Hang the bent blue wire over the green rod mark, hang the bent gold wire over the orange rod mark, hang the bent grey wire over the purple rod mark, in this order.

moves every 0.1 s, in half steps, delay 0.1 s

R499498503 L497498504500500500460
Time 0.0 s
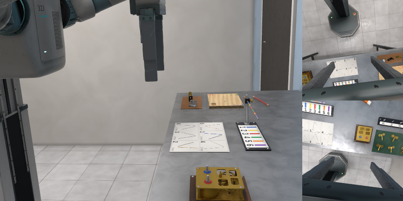C514 R501531428500600500487500401128e443480368 L496519534500600500513500599128e506456618

L502504499500506500460
L507512492500516500460
R496498502 L521526480500534500460
L534542466500554500460
L548558454500576500462
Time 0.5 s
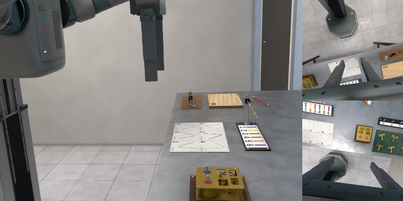C514 R501531428500600500487500401128e443480368 L498522532500600500527500596046e508458617

L558572442499592498500
L566578436499602498500
L567582433499606498500e527574436
L567582433499606498500e522566434
L568584435498606496500e517564434
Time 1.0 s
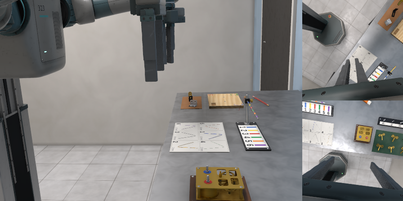C514 R501531428500600500487500401128e443480368 L512539518499600501585501553018e515474604

L569584434498608496500e514562432
L569584434496608497500e510562434
L569582434497608499500e507556428
L569582434498606496500e504552421
L566582436498602496500e499550426
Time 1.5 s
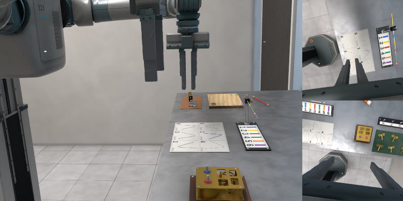C514 R501531428500600500487500401128e443480368 L528559503498600501596502471018e518487589

L561584441498594496491
L552586452498578496500
L536592465498560496500
L523590479498538496500
L511582490
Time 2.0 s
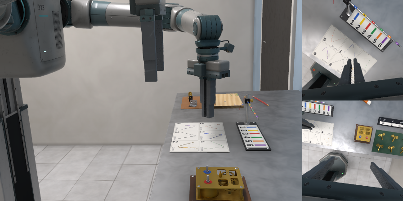C514 R501531428500600500487500401128e443480368 L540579491499600501560501420008e517499573

L504566498
L501546502
L499526503
hold
L498502501
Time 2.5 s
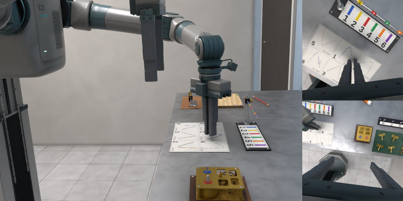C514 R501531428500600500487500401128e443480368 L541591490500600500556500417008e516508570

hold
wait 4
L496496505
hold
L497496504
L499496503
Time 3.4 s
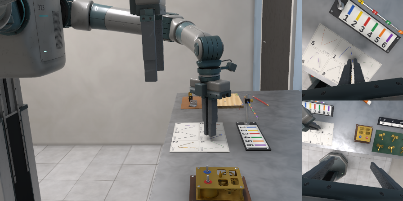C514 R501531428500600500487500401128e443480368 L541591490500600500557500418008e516508571

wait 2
L499498503500502500505
L500500504
L501500506498502501495
L503500505498502501500
L503500505
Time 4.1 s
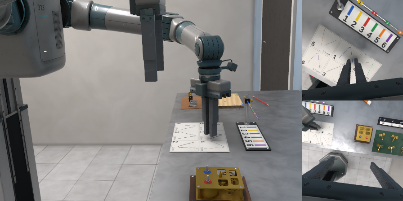C514 R501531428500600500487500401128e443480368 L541591491500600500556500417009e516508571

L503500505500504500500
L503502505e500498496
L500506504e500498496
L499508503
L498510501
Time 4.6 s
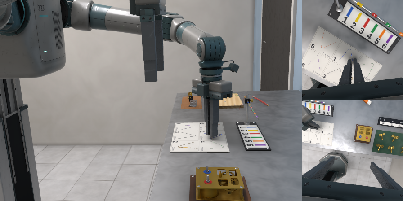C514 R500531428500600500487500401128e443480368 L542592491500600500554500416007e516508571

L498510501
L496512502
L497512504
L497512504
L499498503
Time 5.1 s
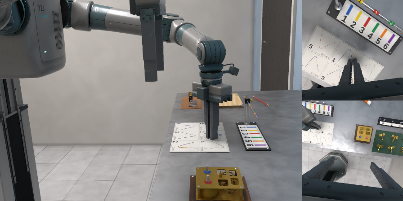C514 R500531428500600500487500401128e443480368 L542595491500600500554500416007e516509571

hold
hold
hold
hold
L496498502
L496498502500500500497
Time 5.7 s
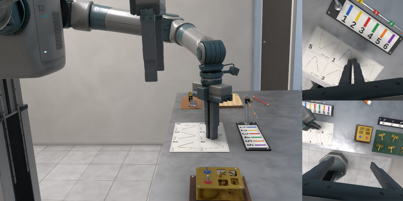C514 R501531428500600500487500401128e443480368 L542595491500600500554500416007e516509571

hold
hold
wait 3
L499492503
L499484503
L499470503
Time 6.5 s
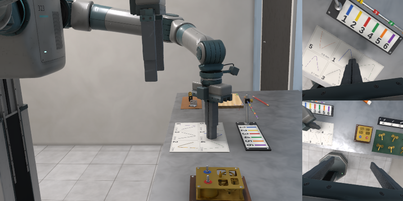C514 R501531428500600500487500401128e443480368 L542594491500600500554500416001e516509571

L496458502
L499446503499502498500
L501436502500504496500
L510434502498512488500
L520434499498520474500
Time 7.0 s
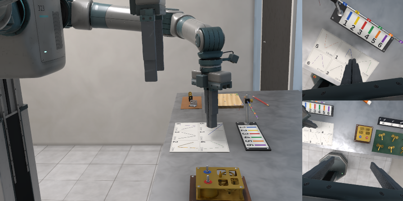C514 R501531428500600500487500401128e443480368 L542584491502600500552499415001e517504572

L533436498500534457500e506446520
L543438496503544442500e505438518
L554440494508552430500
L559444492513554425500
L563450491516550428500
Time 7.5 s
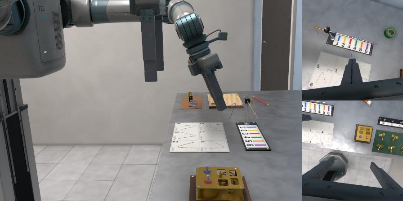C514 R500531428500600500487500401128e443480368 L552570490540591496521486403001e518492576

L565460491517542434500
L563474491518532448500
L557484493513522461500
L545492495509512475500
L530496498506506486500
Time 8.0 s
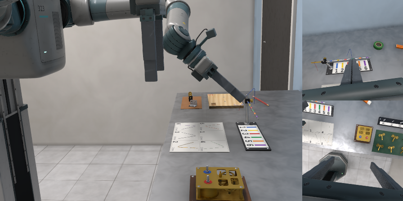C514 R501531428500600500487500401128e443480368 L567563488573568490489498401001e518486574

L516498501503504492500
hold
hold
hold
hold
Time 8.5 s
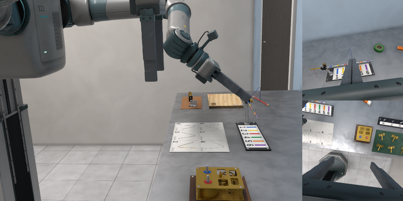C514 R500531428500600500487500401128e443480368 L570563488576564489486500401001e518487573

L495506503
L493514504
L490530503
L488542504500498500500
L485554506
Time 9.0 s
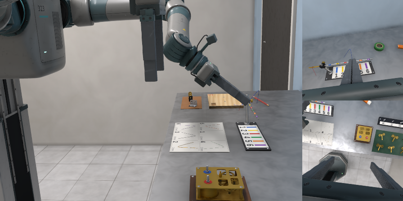C514 R500531428500600500487500401128e443480368 L569567488576564489486500401001e518489573

L484556504
L484552504
L488542502
L490528503
L495514503
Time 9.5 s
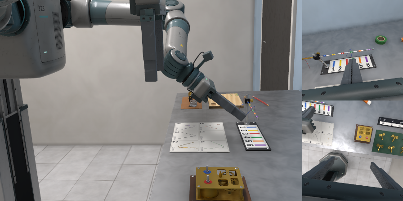C514 R501531428500600500487500401128e443480368 L566579488576564490487500401001e517497571

hold
L497500504
hold
hold
L498498501
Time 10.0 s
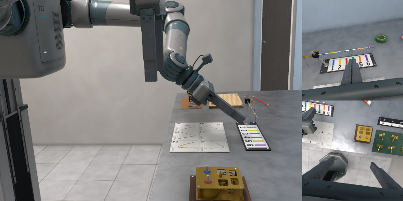C514 R501531428500600500487500401128e443480368 L566580488576564490487500401001e517499571

L498498501500500500518
hold
hold
hold
hold
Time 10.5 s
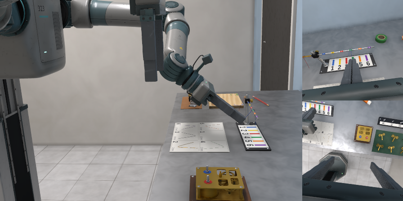C514 R501531428500600500487500401128e443480368 L566580488576564490487500401001e517499571

hold
hold
hold
L493494504
L484488504498500501500
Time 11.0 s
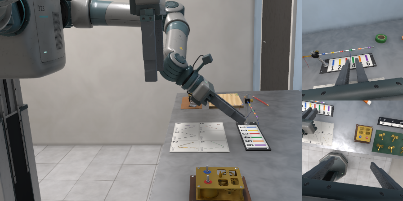C514 R501531428500600500487500401128e443480368 L566580488576564490487500401019e517499571

L475480504495496503500e501488502
L465476503488490507490e501490502
L459476499477478512500
L453482497466464520500
L456492494453450527500
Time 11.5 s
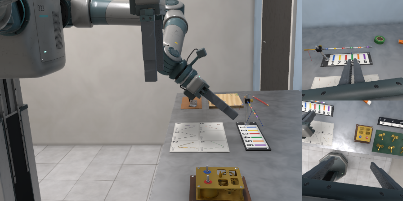C514 R500531428500600500487500401128e443480368 L559576488573567490496490401008e517497572

L458502488444438532500
L459508487442428535500
L460508485442422535500
L460508485444420536500
L459508483448418534500
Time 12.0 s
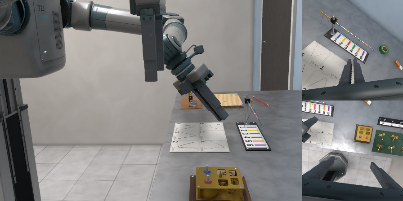C514 R501531428500600500487500401128e443480368 L550577485558581493551456426008e516509574

L460508485452414534500e484554479
L460508485457412534500
L460508485461410534500
L458510484463408533500
L460510485469406532500
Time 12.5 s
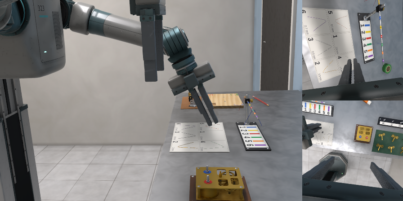C514 R501531428500600500487500401128e443480368 L541579481538592495592462494008e512522569

L460508485474406532500
L460508485477404530500
L459508486482402530500e482524462
L459510486486402530500e488508464
L463510486490406528500e496492471
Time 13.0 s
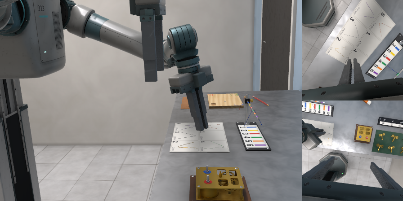C514 R500531428500600500487500401128e443480368 L532582477517599498574489567008e507532561

L468520487494418523500e492500472
L472530490499432519500e487512475
L479538495500454513500
L487540498500472509500
L493534499
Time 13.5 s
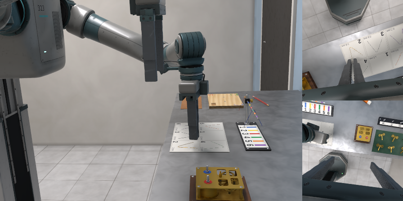C514 R501531428500600500487500401128e443480368 L526588474501600500529500596008e505534556

L496526500
L499514503
hold
hold
hold
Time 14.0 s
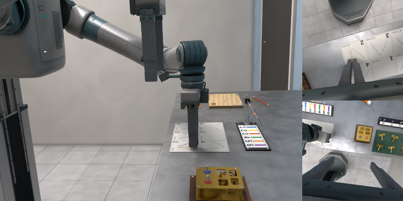C514 R501531428500600500487500401128e443480368 L526593474500600500526500597008e503537555

hold
L497502504499496498500
L497506504499494498500
L497508504
L497506504
L499506503
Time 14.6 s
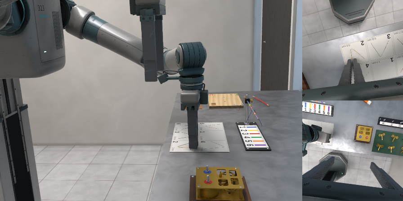C514 R501531428500600500487500401128e443480368 L526594474500600500523500597008e502538556

L498506501
L499498503
L498498501
hold
hold
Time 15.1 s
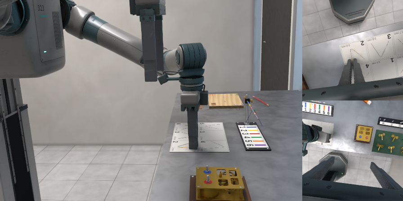C514 R501531428500600500487500401128e443480368 L526595474500600500523500597008e502538556

hold
hold
L498498501500500500497
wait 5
L497492504
L497484504
L499468503
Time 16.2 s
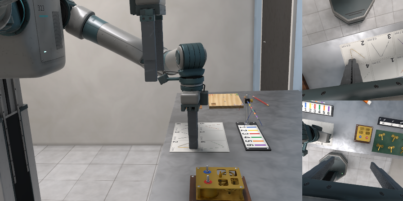C514 R501531428500600500487500401128e443480368 L526594474500600500523500597001e502538555

L499456503
L499444503500502500500e518462500
L501438502499508498500e526446502
L509438504499522494500e527442508
L514446506499538489500
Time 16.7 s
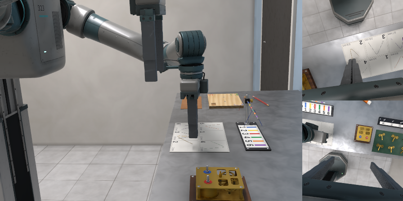C514 R501531428500600500487500401128e443480368 L526585474501600500525500597001e505532556

L525456509502560483500
L532466510504578478500
L540472511508592473500
L542476512512598471500
L545476512517598468500
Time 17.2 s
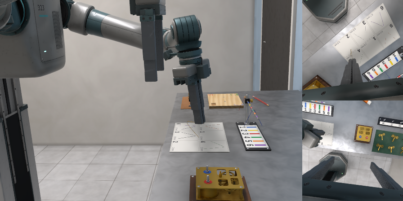C514 R501531428500600500487500401128e443480368 L532575475514599498567492574001e510522560

L544476511522598468500e519446524
L544476511525598466500e518444522
L544476511530596466500e515450519
L542476512534594466500e511460517
L545476512539592466500
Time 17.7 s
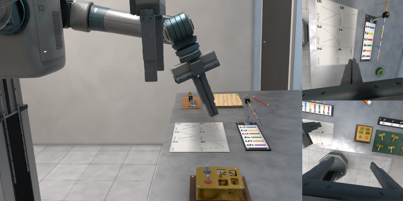C514 R501531428500600500487500401128e443480368 L543571477537593495593463504001e515510566

L544476511543590466500
L544474511547588464500
L542476512551584464500
L545478512555582462500
L549480508557580463500
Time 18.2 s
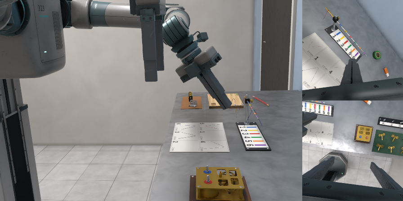C514 R501531428500600500487500401128e443480368 L553566480557582492557454432001e517499569

L555484505560576464500
L557490501557566467500e498452479
L555494501552554470500e496460475
L544496497538538478500
L530500498526526484500
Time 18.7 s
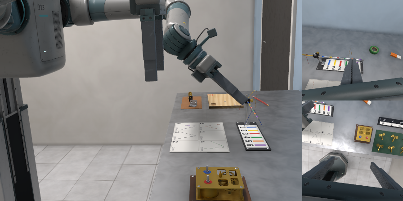C514 R501531428500600500487500401128e443480368 L566563480572568490499487401001e517487567

L516498501513514491500
hold
hold
hold
hold
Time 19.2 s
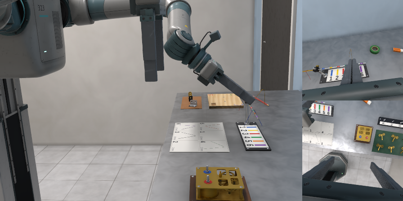C514 R501531428500600500487500401128e443480368 L570563480576564489487499401001e516485565

L496506500
L492514502
L488528502
L484540504
L480552504
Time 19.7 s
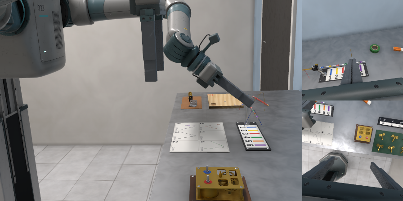C514 R501531428500600500487500401128e443480368 L569566480576564489487499401001e516487564

L478556505501500502500
L480550504
L484540504
L488528504
L492516502
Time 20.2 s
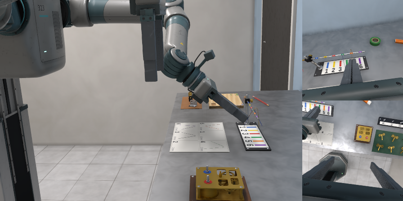C514 R501531428500600500487500401128e443480368 L565578480575565490487500401001e516495563

hold
hold
hold
L497498504500500500517
hold
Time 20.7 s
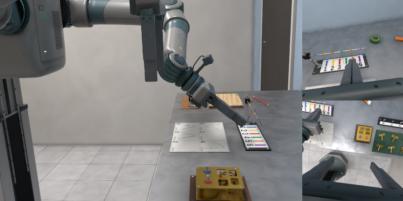C514 R501531428500600500487500401128e443480368 L564580480576565490487500401001e516496562

hold
hold
hold
hold
L492492502
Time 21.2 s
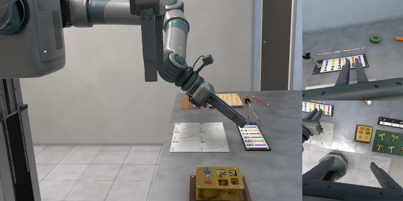C514 R501531428500600500487500401128e443480368 L564580480575565490487500401018e516496563

L484486504
L468480508500498504500
L452480512498496513491
L429484519494490528500e504480516
L409494525493484542500e505482527
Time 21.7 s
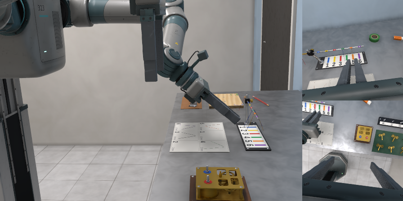C514 R501531428500600500487500401128e443480368 L558577481572568490488498401008e516494564

L392506532491478557500e505492531
L382518537491472568500e505506540
L377524538494468575500
L379528537497468576500
L391534530500470568500
